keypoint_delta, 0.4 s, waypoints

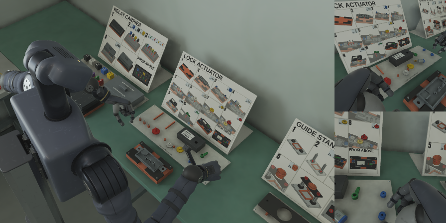R 151 1333 905, -13 89 43, 94 -3 34, 15, tips 15 26 125, 16 67 125, 6 44 74, -10 40 66, -21 39 60. L -185 1265 1114, 24 81 -54, -91 0 -41, 14, tips 15 -26 125, 16 -67 125, 6 -44 74, -10 -40 66, -22 -39 60. Camera 1388, 0 73 68, 100 1 0

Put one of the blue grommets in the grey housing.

R500506500496499498505499501t500500500i500501500m500500500r500500500l500500500 L500500500496500498504500502t500500499i500500500m500500499r500500500l500500500
